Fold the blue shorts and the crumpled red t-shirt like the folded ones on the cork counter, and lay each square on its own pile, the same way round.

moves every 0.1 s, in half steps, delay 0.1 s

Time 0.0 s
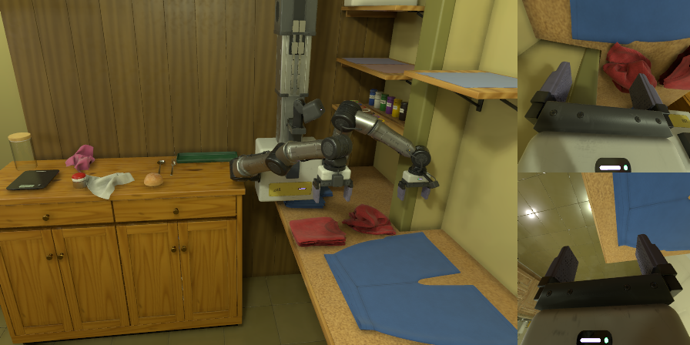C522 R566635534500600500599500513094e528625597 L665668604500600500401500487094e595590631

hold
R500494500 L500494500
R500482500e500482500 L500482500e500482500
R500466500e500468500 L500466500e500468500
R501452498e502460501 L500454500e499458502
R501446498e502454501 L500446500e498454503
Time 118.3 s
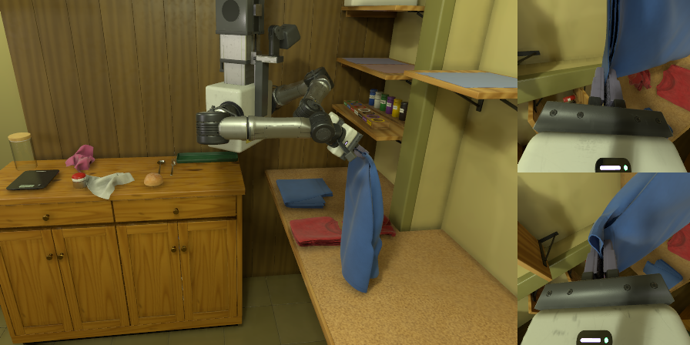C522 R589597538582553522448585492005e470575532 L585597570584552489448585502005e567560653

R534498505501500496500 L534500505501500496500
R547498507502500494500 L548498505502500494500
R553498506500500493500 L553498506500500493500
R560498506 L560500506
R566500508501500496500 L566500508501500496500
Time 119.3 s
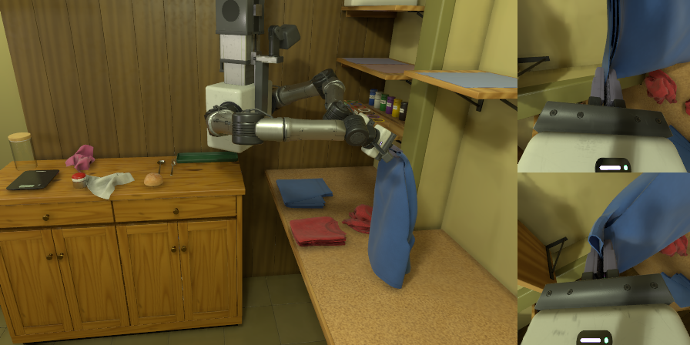C522 R620596542586546522455589492005e497576537 L616596573588545489455589503005e577563659

R576498510 L577500509
R575498509500502493500 L575498509501500496500
R573498508500502493500 L573498508500500493500
R569500507500500493500 L569498507500500493500
R566498508 L566500508500500493500e507514500
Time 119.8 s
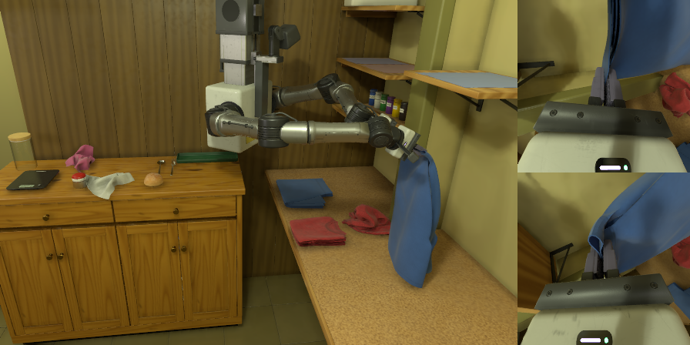C522 R640596545588541522459591493005e517581546 L636596576591541490459591504005e583568661

R560498506499502494500 L559498508
R553496506500502493500 L551498505501502496500
R544500504500502493500 L544500504500502493500
R536500504500500493500 L534500505500500493500
R525498503502500494500 L525500503499500494500
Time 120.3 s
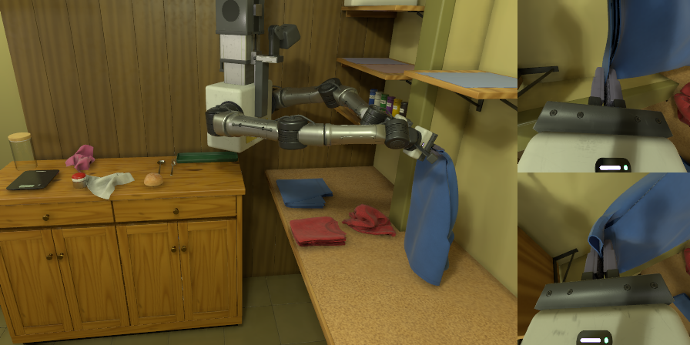C522 R654596547590537522464593493005e534586559 L651596578593536489464593505005e584572661

R516500502501500496500 L514500501501500496500
L507502500
R503504500500500497500 L501504498
R500508497 L500506500
R498512499 L498510499
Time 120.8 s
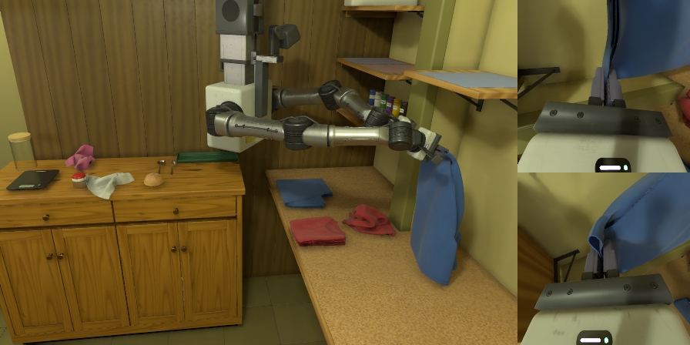C522 R657597547591534522466594494005e539588565 L653597578593535490466594505005e585574660

R497512500 L498514499
R496514499 L496516499
R491516499500500500500 L491518499
R487520498500500503500 L486522499499500502500
R476526495499500504500 L475526497499500504500
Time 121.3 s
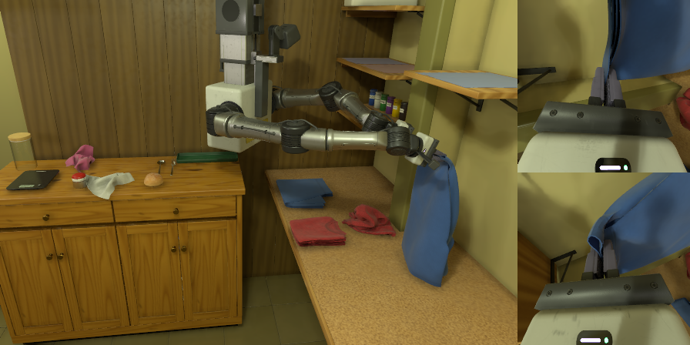C522 R656601547591535522465594494005e537590562 L652601578593535489466594505005e585576660

R466530495499500504500 L468530497499500504500
R457534494499500504500 L460534494499500504500e497498498
R455536495 L455536495499500504500
R455536495500500503500 L455536495499500504500
R456536496499500504500 L456538496499500504500
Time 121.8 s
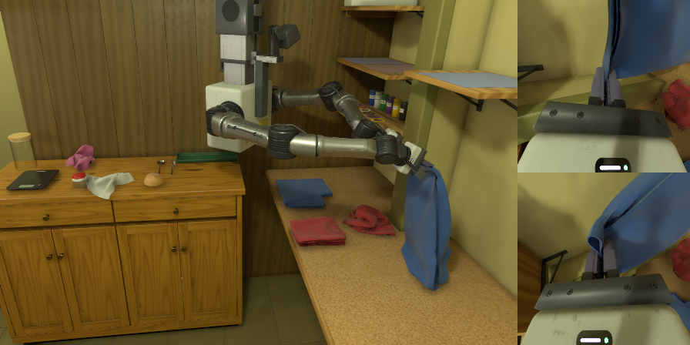C522 R646611545590539522462592493005e525592551 L642610577592539489461592504005e585576661

R456538496499498504500 L457540494501500506500
R455542495501498506500 L456542493501500506500
R453546493501500506500 L453546493499500504500e497522493
R450550494498500506500 L450548494499500504500e500532493
R447552494498500506500 L446552493498500506500e495530487
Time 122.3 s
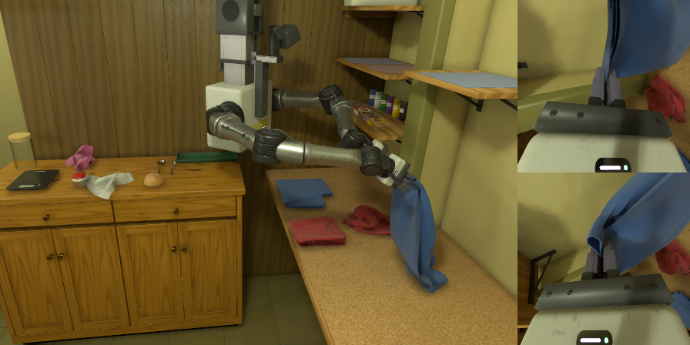C522 R633622544587543522457590493005e513593542 L629622575590543489457590504005e585579659

R446554493501500506500 L444554492498500506500
R444556492499500504500 L443556494501500506500
R444556492499500504500 L445556495501500506500
R443556494500500507500 L446556493499500504500e489542487
R444554492 L446556493498500506500e491548489
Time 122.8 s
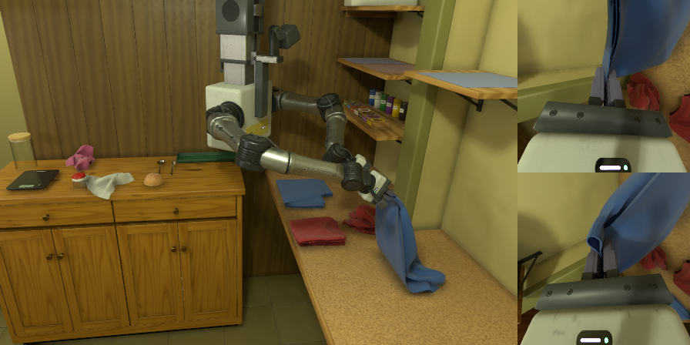C522 R618637542585548521452588492005e501596536 L614637573587548488452588503005e582587656

R446554493499498504500 L446554493500500507500
R449552495498498506500 L449552493
R455548495500500507500 L453548493499500504500
R457544494501500506500 L456544496498500506500e489544495
R462540495498500506500 L461540496500500507500e489542495
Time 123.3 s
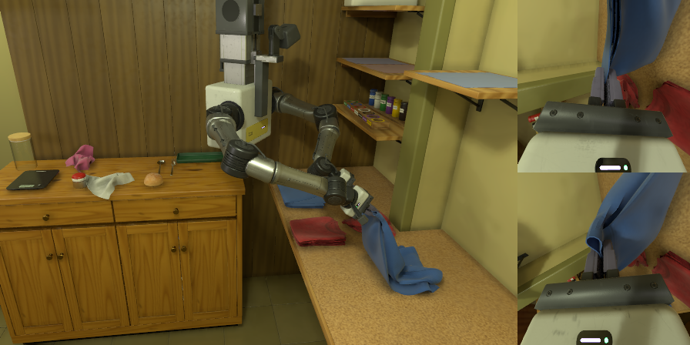C522 R605651540582553521448585492005e490600533 L600651571585552488448585502005e578598652

R465534497498500506500 L468536497500500507500e489534495
R474524496499500504500 L474526496498500506500e489522492
R479522495501500506500 L480520498499500504500e490514493
R488512499 L488512499500500503500e492502494
Le497498498
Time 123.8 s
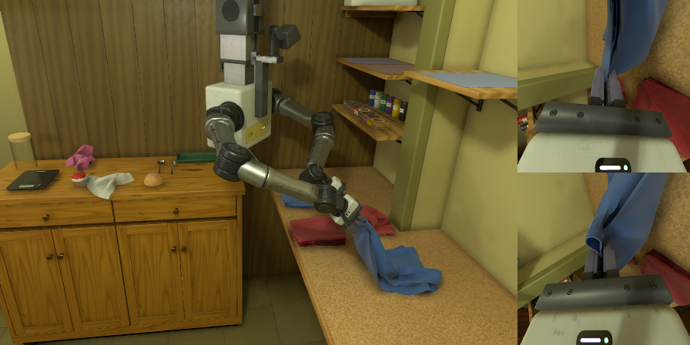C522 R597659539580557521444582491005e484602532 L593659570582556488444583502005e576606651

hold
R500500500499500502500
hold
hold
hold
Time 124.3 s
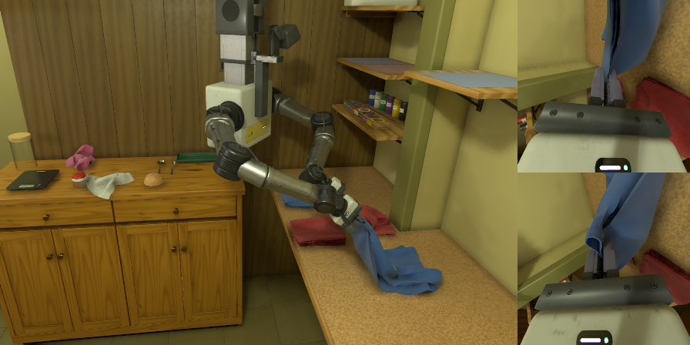C522 R597659539579557521443582491005e484601532 L593659570582556488443582502005e575606650

hold
hold
hold
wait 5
L500498500
Re501496498 Le502504501
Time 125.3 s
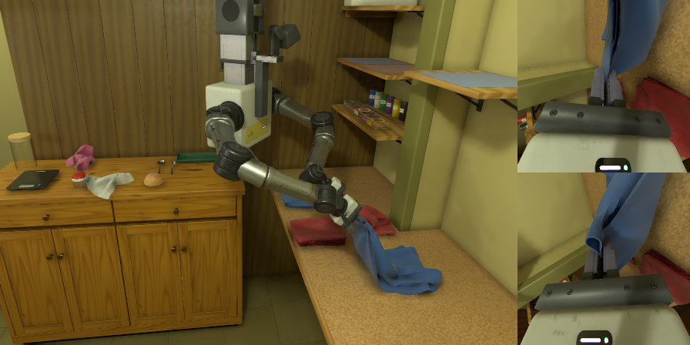C522 R597659539579557521443582491005e484601532 L593659570582556488443582502005e575606650

Re500498500 Le503506500
R500498500e498502499 Le504508501
Re498506499 Le504508501
Re497506498 Le504508501
Re497508498 Le504508501
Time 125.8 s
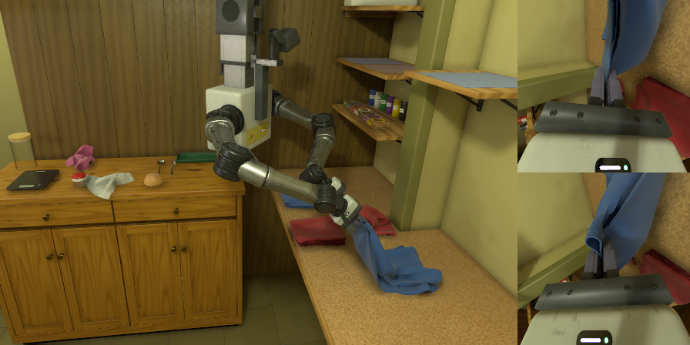C522 R597659539579557521443582491005e484602531 L593659570582556488443582502005e576608651

Re496510499 Le504510501
Re496510499 L500498500e506512502
Re496514499 Le506516502
Re496516499 Le506518502
Re494516501 Le503514502
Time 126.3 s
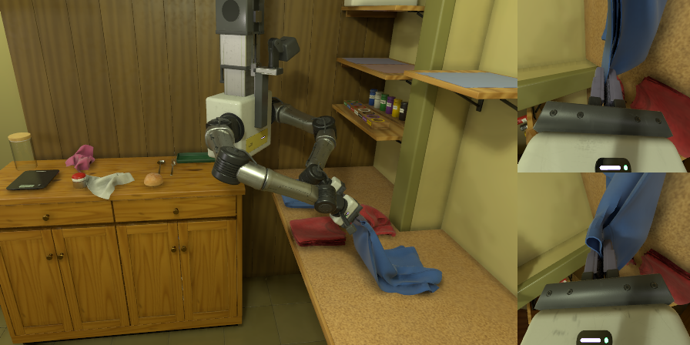C522 R597659539579557521443582491005e483605531 L593659570582556488443582502005e577611651

Re494518501 Le503516502
Re494522501 Le503518502
Re494522501 Le503518502
Re494522501 Le502518504
R501498498e494522501 Le500518503
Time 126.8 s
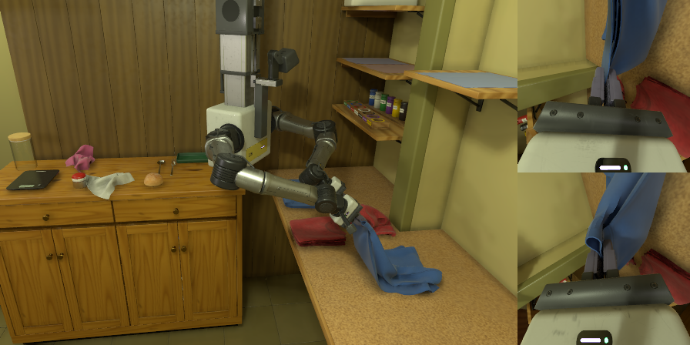C522 R597659539579557521443582491005e481610531 L593659570582556488443582502005e579615652

Re494524501 Le500520503
Re494524501 Le500518503
Re496522502 Le500518503
Re496522502 Le499518502
Re496524502 Le499518502
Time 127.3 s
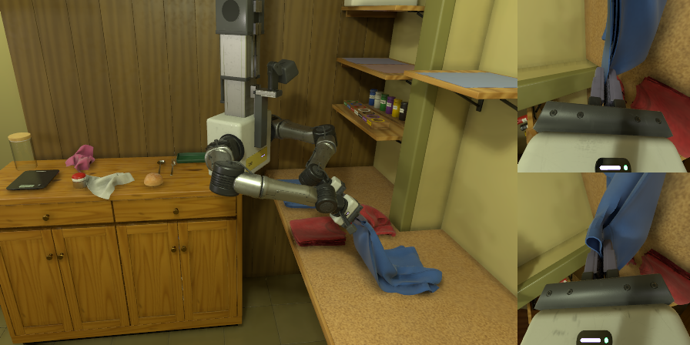C522 R597659539579557521443582491005e480616532 L593659570582556488443582502005e579620653

R500500500e496522502 Le499516502
Re496520502 Le499516502
Re498518503 Le497514500
Re499516502 L500502500e497512500
Re499514502 Le497512500
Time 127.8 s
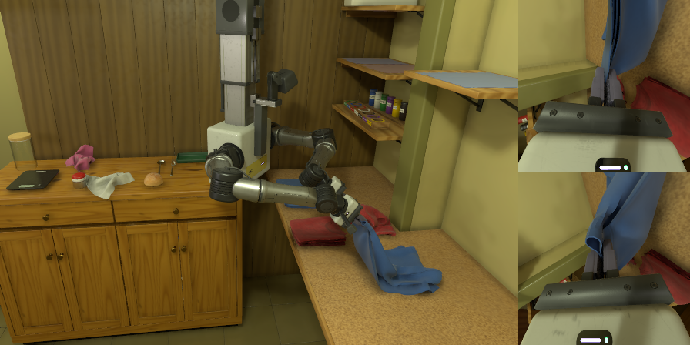C522 R597659539579557521443582491005e479622532 L593659570582556488443582502005e579625654

R500502500
Re500510500 Le499508502
hold
hold
hold
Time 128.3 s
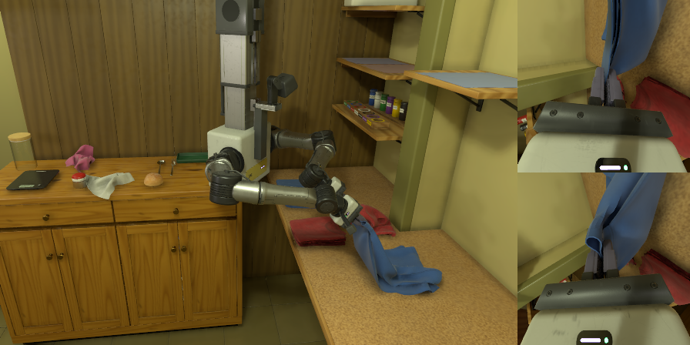C522 R597659539579557521443582491005e479625533 L593659570582556488443582502005e578627654

hold
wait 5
R503500502 L503500502 B500500499
R510500507500498500500 L508500506500498500500 B499500497
R517500510 L515500510500496500500 B499499494
R523500516500496500500 L517502514500496500500 B499499490
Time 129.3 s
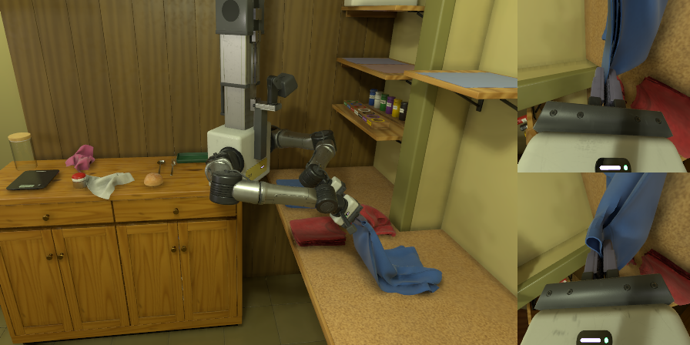C522 R597659540579557521444582491005e479625533 L593659571582556488443582502005e579627654

R527498517500494500500 L523500516499496502500 B498499488
R534500524500494500500 L527500524500494500500 B498498486
R539500528500494500500 L532500528500492500500 B497498484
R542498528500492500500 L535498527500492500500 B497498481
R544502534500492500500 L538500532502492501500 B497497480
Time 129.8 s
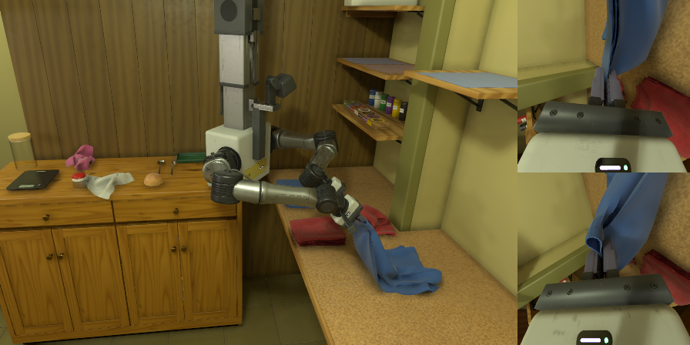C522 R597659540579557521444582491005e479625534 L593659571582556488443582502005e581627654

R550500536500492500500 L540500534500492500500 B497498479
R552498537500492500500 L540500536500490500500 B497498478
R552500540500492500500 L544500539500490500500 B497497477
R552500537500490500500 L543500536500490500500e529492531 B497497477
R552500537500490500500 L543500536500490500500 B497497477
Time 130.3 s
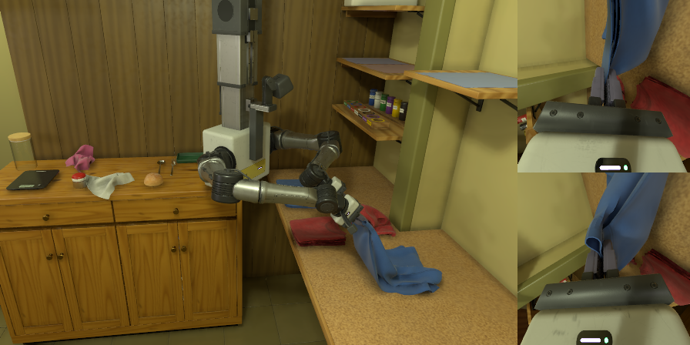C522 R597659540579557521444582491005e479626537 L593659571582556488443582502005e585627652

R551500539500492500500 L542500538500492500500 B497497477
R549498538500492500500 L540500536500492503500 B497497478
R546500535500492500500 L538500532500492503500 B497497480
R544500531500492500500 L535500530500492500500 B498498482
R539500528500494500500 L532500528500492500500 B498498483
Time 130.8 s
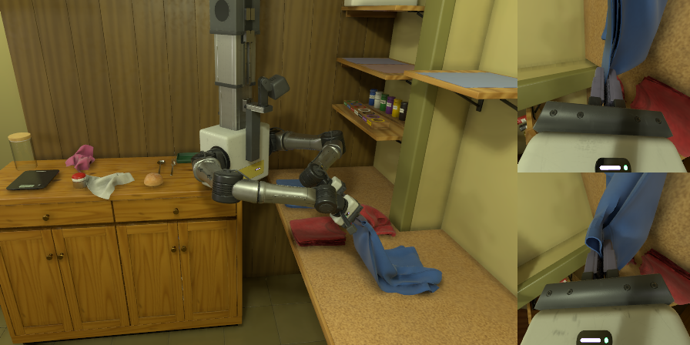C522 R597659539579557521443582491005e479628541 L593659571581557488443582502005e588626651

R534500524500494500500 L527500524500494500500 B498498485
R526500521 L522500521500494500500 B499498487
R522500518500496500500 L518500516 B499498490
R517498510 L515498510500498500500 B499499493
R511500508 L509500509500498500500e504494505 B499500495
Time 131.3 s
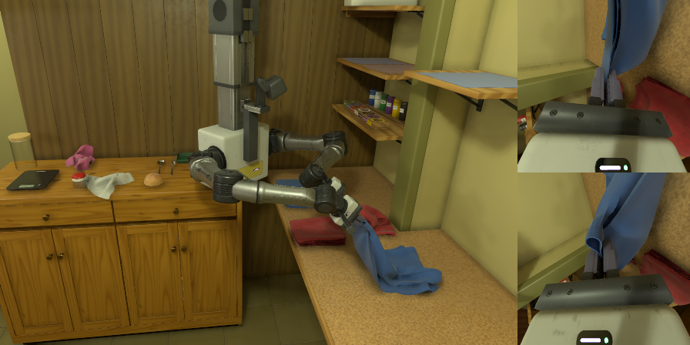C522 R597659539580557521444582491005e480630544 L593659570581557488443582502005e590626649

Le500494503
hold
hold
hold
hold
